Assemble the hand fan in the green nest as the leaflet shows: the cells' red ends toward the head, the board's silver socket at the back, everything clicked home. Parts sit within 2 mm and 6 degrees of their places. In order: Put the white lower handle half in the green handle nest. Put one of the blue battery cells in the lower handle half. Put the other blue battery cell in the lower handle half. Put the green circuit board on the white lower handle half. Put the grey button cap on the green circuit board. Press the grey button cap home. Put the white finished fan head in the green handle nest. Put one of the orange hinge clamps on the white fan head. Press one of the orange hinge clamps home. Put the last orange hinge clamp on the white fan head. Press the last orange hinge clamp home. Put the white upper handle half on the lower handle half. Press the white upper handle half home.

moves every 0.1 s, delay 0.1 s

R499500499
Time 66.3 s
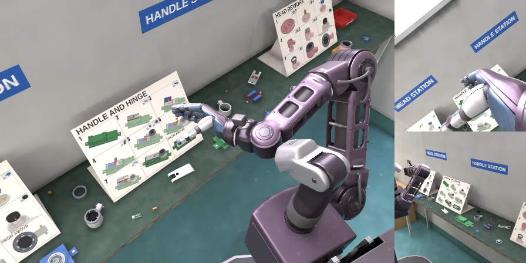C552 R490645367404521483483502599080t513490603i518589604m503590605r489590602l476588586e587624391

hold
R499501499e498497501
Re496493502
Re494489503
Re492487504
Re490485505
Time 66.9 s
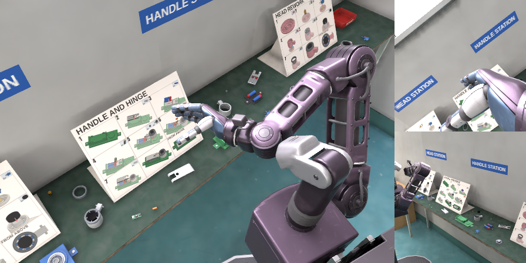C552 R490645367404521483483502599080t513490603i518589604m503590605r489590602l476588586e585621392

Re488483506
Re487483505
Re487484505
Re487485505
Re488487504
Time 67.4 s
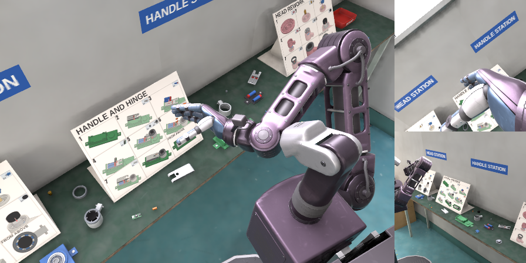C552 R490645367404521483483502599080t513490603i518589604m503590605r489590602l476588586e579613394

R499500499e490489503
R499499499e492492502
Re495494502
hold
hold
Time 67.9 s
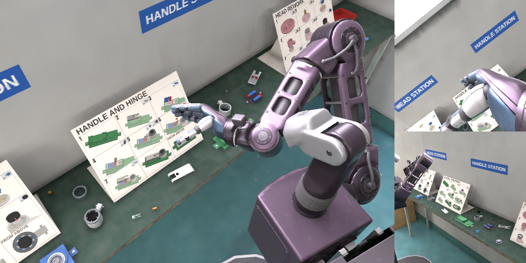C552 R490645367404521483483502599080t513490603i518589604m503590605r489590602l476588586e576609395

hold
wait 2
R499495500e500495500
R499488500e500488500
R500479499e501480500
R500473499e503476499
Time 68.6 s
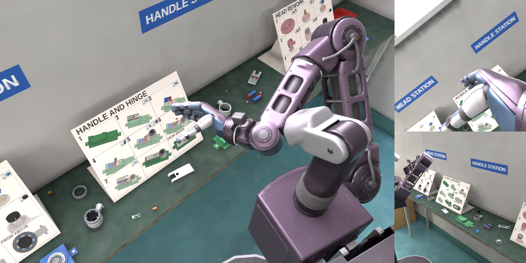C552 R490642368404521483483502599080t513490603i518589604m503590605r489590602l476588586e576606395

R499471499e503474499
R499472499e502475499
R499475499e500476500
R499476499e500476500
R499477499e499477500
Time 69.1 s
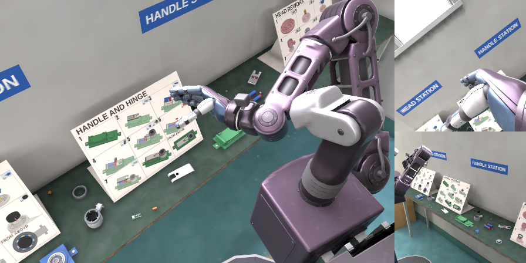C552 R490629368404521483483502599080t513490603i518589604m503590605r489590602l476588586e577593395

R499478499e499477500
R499478499e499477500
R499477499e500477500
R500479499e499478501
R500485499e496481501
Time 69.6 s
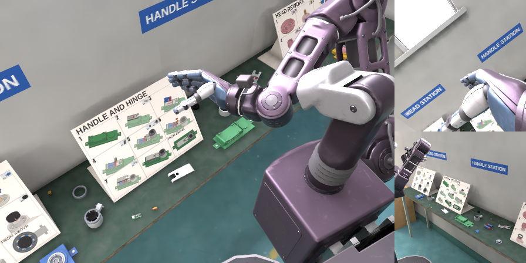C552 R490618367404521483483502599080t513490603i518589604m503590605r489590602l476588586e577583395

hold
hold
hold
hold
hold
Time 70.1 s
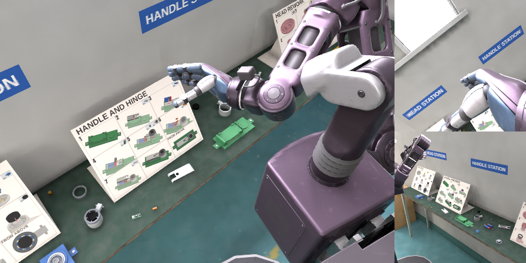C552 R490615367404521483483502599080t513490603i518589604m503590605r489590602l476588586e576580395

hold
Rm500498500
Ri498500500m500483498r500489501l500497502
Ri496500500m500460486r500467495l501480506
Ri496500500m501452466r501448473l505453495
R499500499i497500500m502466461r502456458l506449471
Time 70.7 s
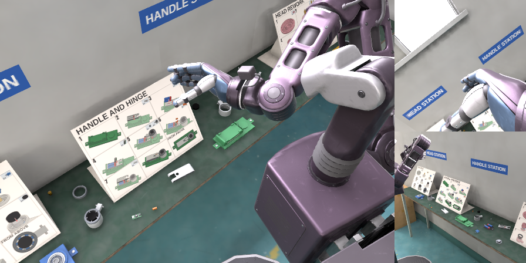C552 R490615367404521483483502599067t513490603i514589604m504551591r490555596l478565592e576580395

Rm502486471r502478460l504467461
Rr501496478l501491470
Rl500500489
Rm500500499r500500498
Rr500500499l501500498
R498503498498499499500r500500499
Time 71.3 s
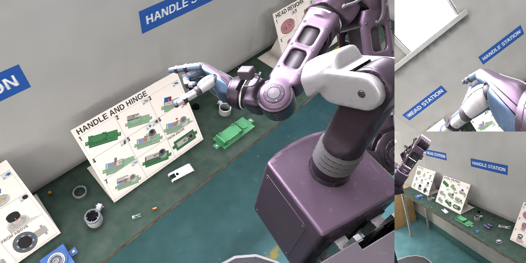C552 R490615367404521483483502599061t513489603i513589604m505537562r492534556l482532552e576580395

R496506496495498498500
R495510494491497497500l500500499
R493514492488497496500e492514512
R492518489484495494500e489520516
R491520486480494493500e488524519
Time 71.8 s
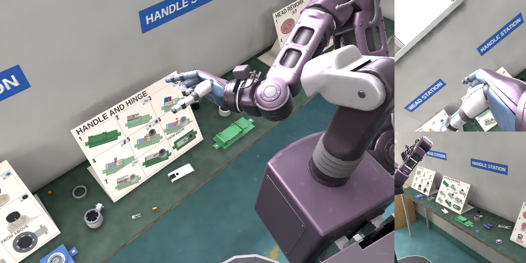C552 R488620364406523475479519596061t513489603i513589604m505537562r492534556l482532551e573585399

R491521482476493493500e487528520
R491522478473492492500e486533520
R492522475469491492500e486539521
R492518472466490492500e485544521
R494514470462489492500e486550521
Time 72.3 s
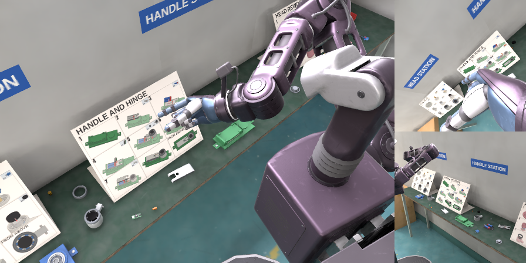C552 R484630353414518453473563573061t513489603i513589604m505537562r492534556l482532551e566601409

R495508469459488492500e488555519
R496501469455488493500e488561515
R497493472452489494500e489564510
R497485477449490494500e491568507
R497478487447491495500e494572502
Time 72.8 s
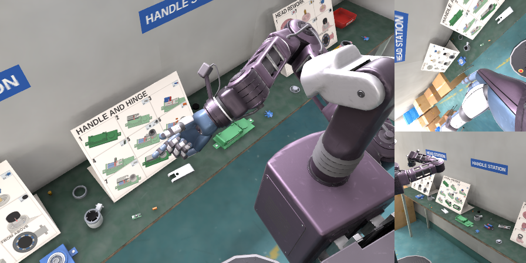C552 R483629339424484437476597505061t513489603i513589604m505537562r492534556l482532551e560630415

R497472498444492496500e497574496
R496468512441493498500e501577490
R496469528440495499500e504577483
R495473544439497500500e507577476
R495482559439500500500e510574470
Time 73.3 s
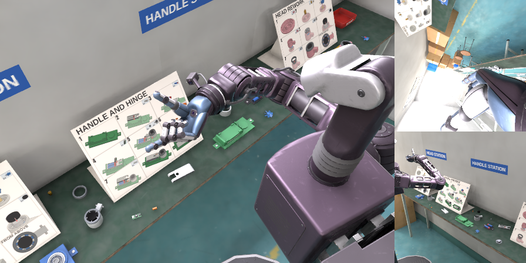C552 R481613349427439468484560421061t513489603i513589604m505537562r492534556l482532551e560665410

R496493572438502500500e513571463
R499509582439505500500e516566458
R502526590439507500500e518561453
R506544591441510500500e520554450
R510561589443512500500e521547447
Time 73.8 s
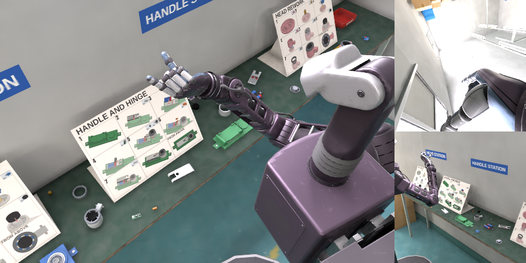C552 R481619391427444539477466409061t513489603i513589604m505537562r492534556l482532551e568695391

R516577584445513499500
R522589574448514498500
R529598562450515498500
R534602548453516497500
R537604535456516496500
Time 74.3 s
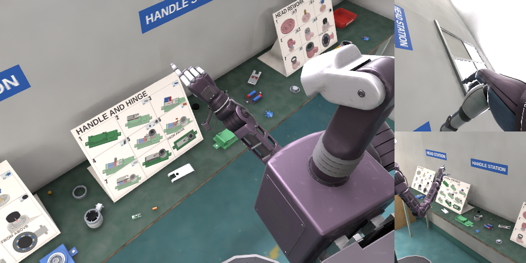C552 R493663426441501580461412472060t513489603i513589604m505537562r492534556l482532551e579710365

R539605524458515496500
R540603512460513497500
R540599502461512498500
R538589494465512498500
R535576489470511498500
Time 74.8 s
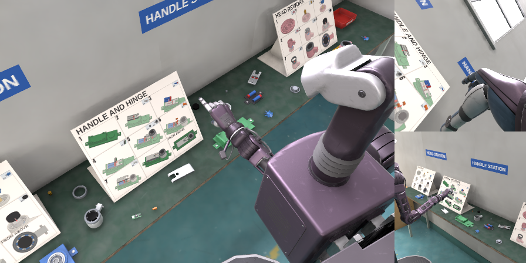C552 R513713432458556572458418539061t513489603i513589604m505537562r492534556l482532551e590714346

R529562487475510498500
R523547487481508499500
R516531490487505499500
R509517494493503499500
hold
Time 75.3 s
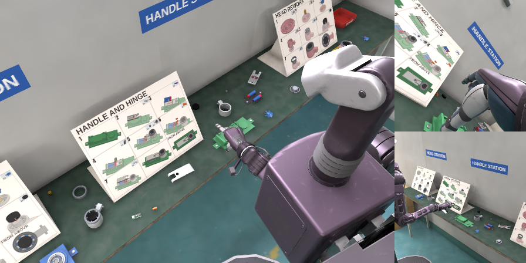C552 R524734426467575557462434565060t513489603i513589604m505537562r492534556l482532551e594714339

hold
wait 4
R498499500
hold
hold
hold
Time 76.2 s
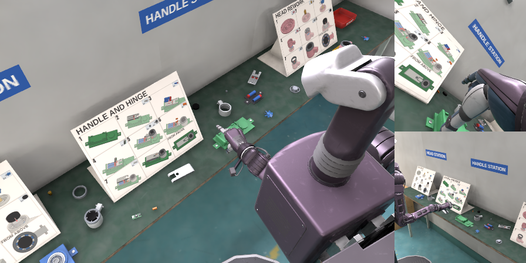C552 R523735426468576557462435566060t513489603i513589604m505537562r492534556l482532551e594714339

B501499501
B504493504
B509483509
B515471515
B520462521
B524454526
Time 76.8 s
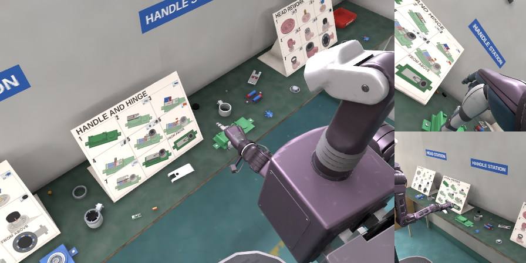C552 R525734432466575556460434564061t513489603i513589604m505537562r492534556l482532551e599714350

B528448529
B531443531
B533440533
B533439534
B533440533
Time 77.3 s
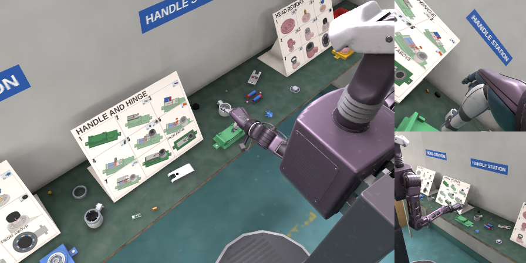C552 R529735455460576552454434560060t513489603i513589604m505537562r492534556l482532551e612714382

B531443531
B528448529
R498500498 B525454526
B520463521
B515472515
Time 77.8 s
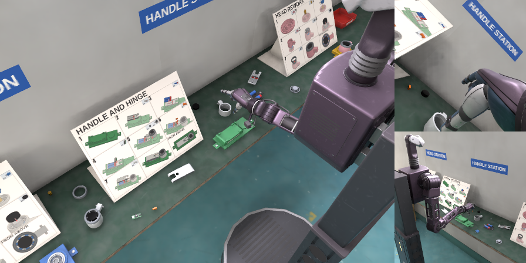C552 R531735477455576547448435554060t513489603i513589604m505537562r492534556l482532551e621714411

B509482510
B504492504
hold
hold
hold
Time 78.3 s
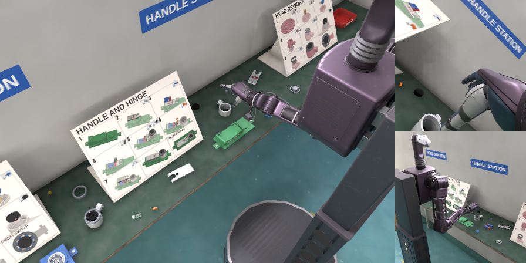C552 R531735482454576546446435553060t513489603i513589604m505537562r492534556l482532551e622714416

hold
hold
hold
hold
R503500506500500497500t500505501i500495501
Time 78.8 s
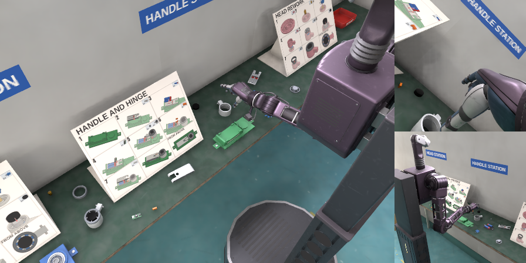C552 R531735482454576546446434553060t513489603i513589604m505537562r492534556l482532551e622714416

R508501514500499493500t500512501i500489501
R514501525500498489500t500513501i500485501
R518503532500497485500t500512500i500487500
R521503539500497482500t500504500i500495500
R523503542500497480500t501517499i501483499m500500498r500500498l500500498
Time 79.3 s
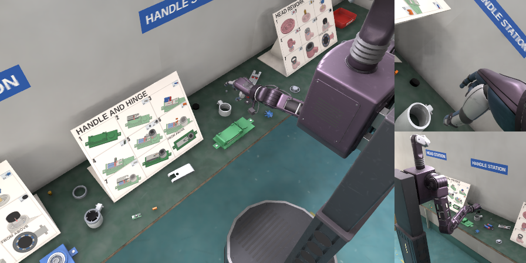C552 R537736492465582545435444551038t513504605i513572605m505537562r492534556l482532551e630711436

R525503544500497480500t500507500i500494500m499500500r500500499l500500499
R525503544500496480500t501519498i501483498m500500498r500500498l500501498
R526503544501496479500t499495500i499508500m500500501r500500501l500500501
R525503543502497479500
R525503543503497479500
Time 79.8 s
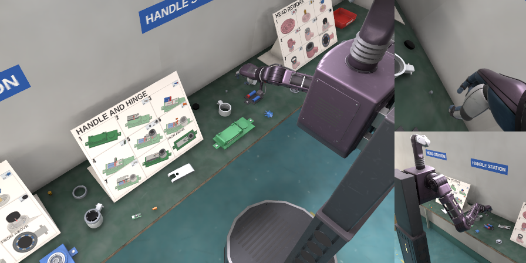C552 R550738513491589545417468546021t513516604i513563605m505537561r492534554l482533549e636700461

R524503542503497480500
R524505540503497481500
R521510536503497482500
R514520524503497486500
R507528513503498490500
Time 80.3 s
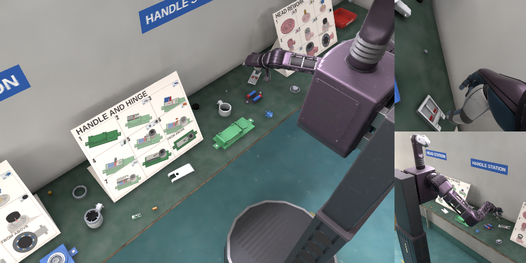C552 R562741533517585550409493541032t512508604i513571605m505537562r492534555l482532550e634691473

R502528503502499494500
R500521500501500496500
R499512498
hold
hold
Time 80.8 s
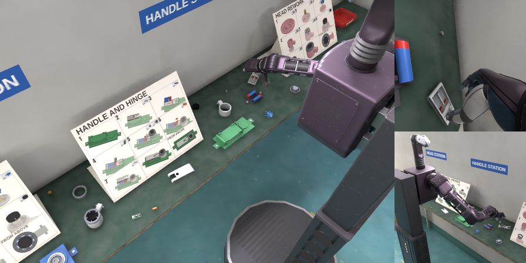C552 R563752535523582552408500540032t512508604i513571605m505537562r492534555l482532550e629694471

hold
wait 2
R503504500501500500500
R506509500
R507514501
R506514503
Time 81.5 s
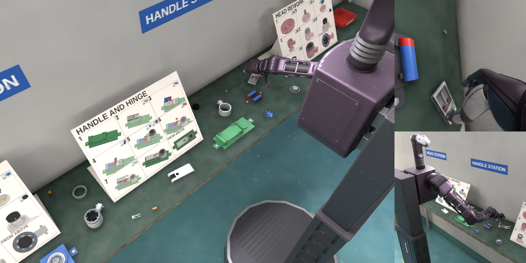C552 R565754535523582553408500540032t512508604i513571605m505537562r492534555l482532550e629694470

R504513504
R502510503
R501506501
hold
R500500500
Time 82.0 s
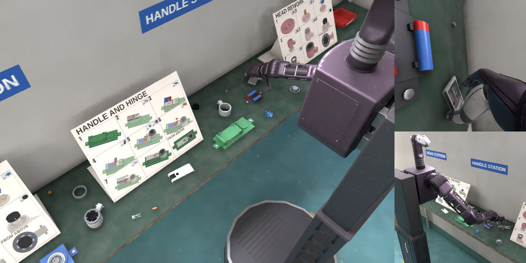C552 R566759537523582553408500540032t512508604i513571605m505537562r492534555l482532550e627695469

hold
hold
Rt500506500i500494500
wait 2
Rt501505500i500495500
Ri500495500
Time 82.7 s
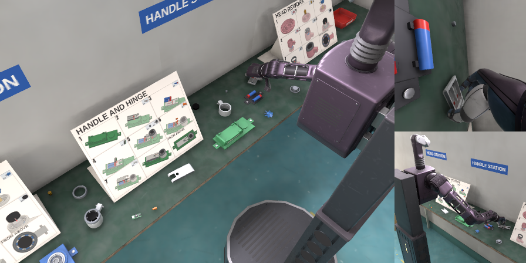C552 R566759537523582553408500540024t512513604i513565605m505537562r492534555l482532550e627695470

Rt501504500
Rt501500500i500500501
Rt501505500i501496500l500500499
Rt501509499i501491499m500500497r500500498l501500498
Rt501512498i501488497
R500497499r500500497l501501498
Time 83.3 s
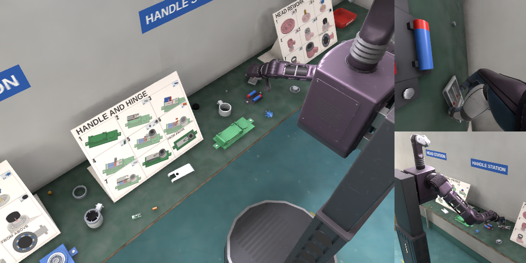C552 R566759537523582553408500540021t512516605i513562606m505537561r492534554l482532549e627695470

R500492499t501510498i501490498m500500497l501500498
R499486499t501506499i501494499r500500498
R498481497500502500500m500500497r500500498l500500498
R496474496500504500500e508494505
R495466495500506500500t500507499r500501498e508493506
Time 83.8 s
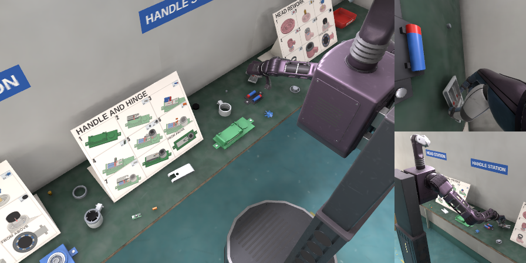C552 R566754536524582552409500541021t512515604i513561605m505537557r492534551l483533546e630694471

R494462494501506500500e506492507
R495463494500506500500t500508499l500501499
R496469495500505500500t500509499i501492499
R497477497500504500500t501510499i501491499m500501499r500501499
R498486498t501509499i501492499m500501498l500501499
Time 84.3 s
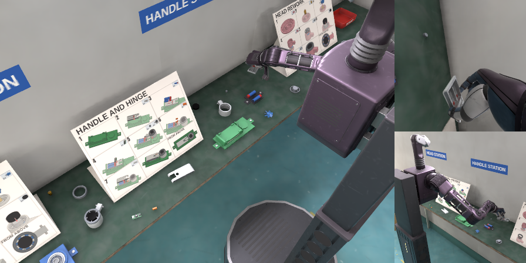C552 R564738534528582550413499549021t512516604i513562605m505537556r492535550l482534545e632691473

Rt500506499i500493499m500500499
hold
R500499499m500500501l500500501
Rm500500501r500500501
hold
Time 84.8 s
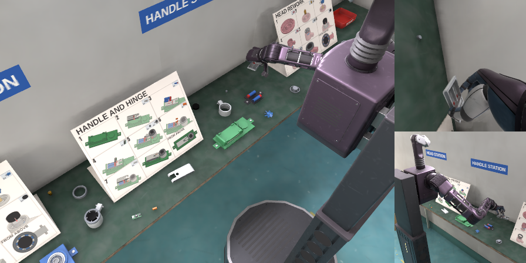C552 R564735534529582550414499550021t512515604i512562605m505537555r492535549l482535545e632690474

B499505498
B497512496
B494522493
B492531490
B490539487
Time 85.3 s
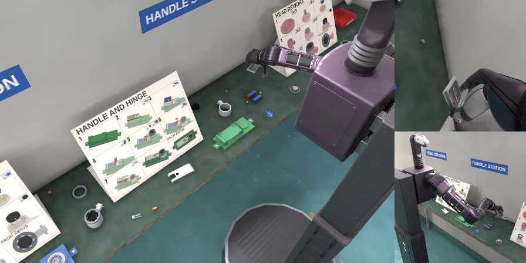C552 R562735528530582549415499552021t512515604i512562605m505537556r492535550l482535545e629690466

B488546484
B487554482
B486559480
B484564479
B483568477
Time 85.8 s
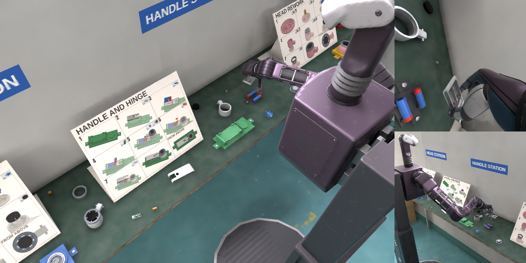C552 R556735506533582547418499558021t512515604i512562605m505537556r492535550l482535545e619690440

B483569477
B483571476
B483571476
B483570476
B483566478
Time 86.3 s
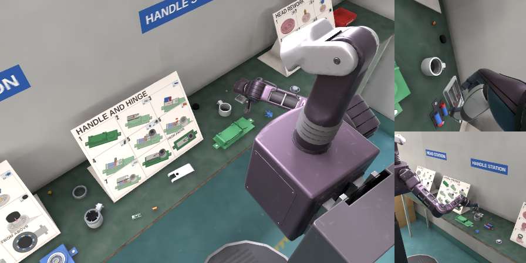C552 R545735478537582545423499564021t512515604i512562605m505537556r492535550l482535545e602690407

B484563479
B486557481
B487552482
B489544485
B491537488
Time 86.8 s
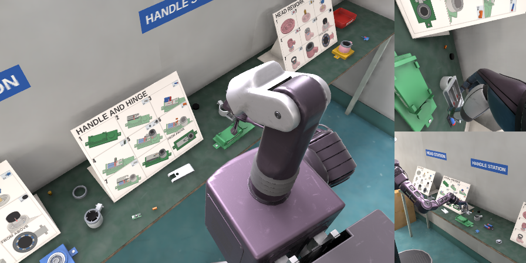C552 R535735457540582542428499569021t512515604i512562605m505537556r492535550l482535545e588690382

B493528491
B495519494
B497510496
hold
hold
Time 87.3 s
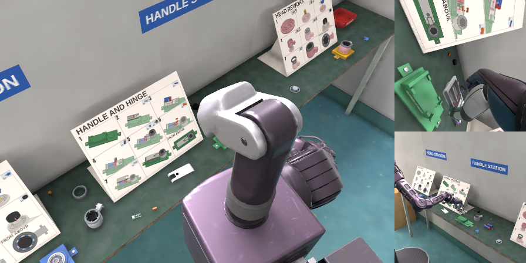C552 R532735450541582541429499571021t512515604i512562605m505537556r492535550l482535545e583690375

hold
hold
hold
R498505498500501500500t499506499i502493499m500500501
R498512499
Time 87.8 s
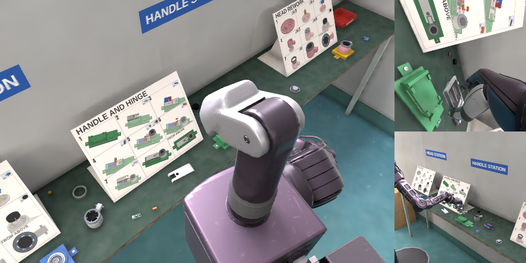C552 R532736451541582541430499571021t512515604i512562605m505537556r492535550l482535545e582691375

R497519499500502500500
R497522498500502500500
R497520498500502500500
R497515498
R498507499500501500500
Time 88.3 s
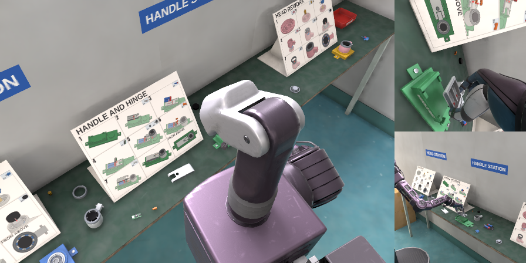C552 R531745450542582539432500573021t511515604i514561606m505537556r492535550l482535545e578694373

Rt502507500i500494499
R500500499
hold
hold
hold
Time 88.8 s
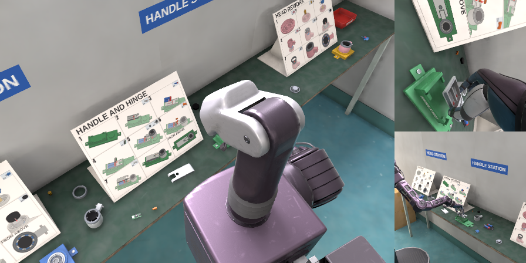C552 R531745450542582539432500573021t512515605i513562605m505537556r492535550l482535545e577695373

hold
hold
R500499499
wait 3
R500502498500501498500
R500505497501502497500
R500506497499502496500
R500506498497501495500
R499505500496501495500
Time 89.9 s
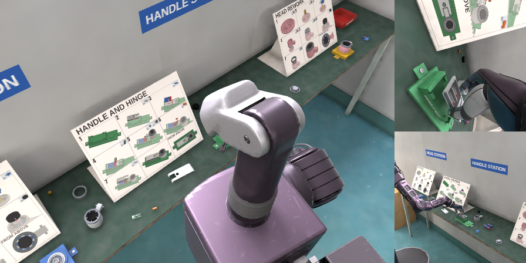C552 R531747450546580538434503575021t512515605i513562605m505537556r492535550l482535545e576695373

R499506500496501496500
R498504500496500496500
R499504499496500497500
hold
hold
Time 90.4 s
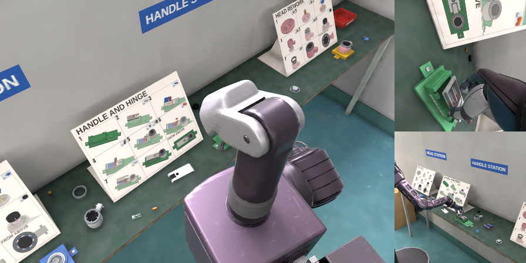C552 R531750449551580532435512575021t512515605i513562605m505537556r492535550l482535545e572695375

hold
R500500500
R500502500
R500503500
R499503499
hold
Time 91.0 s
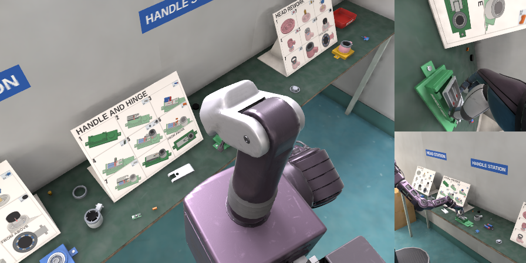C552 R531751450551580532435512575021t512515605i513562605m505537556r492535550l482535545e572695375

R498500500
hold
R498500500
R499501500
R499502500501499500500
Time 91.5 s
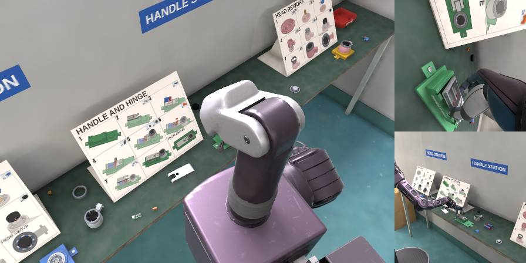C552 R531751450551580532435512575022t512515605i513561605m505537556r492535550l482535545e571695375

R501502499506499504500
R502502497509500508500t501509498
R501501497508500507500t501511498i500493499m500500499
Rt501508498i500494499r500500499l500500499
Rt501507499
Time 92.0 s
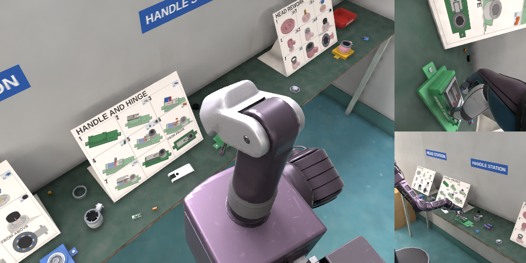C552 R531752450545580539434500575021t512516605i513562606m505537556r492535550l482535545e574697371

Rl501500500
hold
Rt500504500i500497500l500500501
Rt500501500i500501500l499500500
Rt500498500i500502500
Rt500496500i500504500
Rt500494500i500507500m500500502r500500502l500500501
